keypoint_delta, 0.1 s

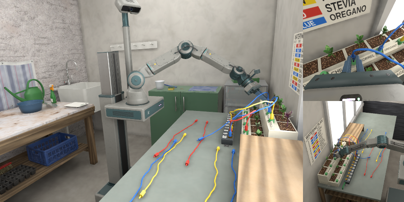R 634 289 1092, 54 65 -53, -70 0 -71, 13. Base. Camera 472, -1 23 97, 100 6 0

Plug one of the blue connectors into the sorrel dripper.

R498502501493498491511499509
